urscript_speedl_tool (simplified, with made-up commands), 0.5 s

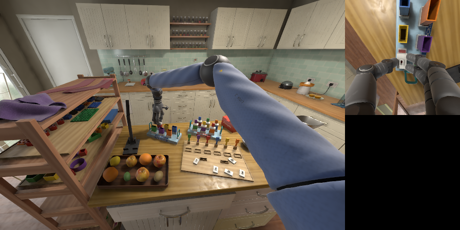R -112 529 813, 0 100 2, -40 2 -92, 17, tips 0 -22 175, 15 18 178, -15 18 178. Base. Head -5 30. Camera 641, 0 50 87, 100 0 0

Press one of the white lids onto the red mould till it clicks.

speedl(in_tool([-0.001, -0.002, 0.019, 0.00, 0.00, 0.00]), a=5)
rq_move(244)
set_thumb([0.000, -0.014, 0.006])
set_index([0.000, 0.010, 0.005])
set_middle([0.000, 0.014, 0.005])
set_base([0.000, 0.000, 0.000])
set_head([0.00, 0.00])
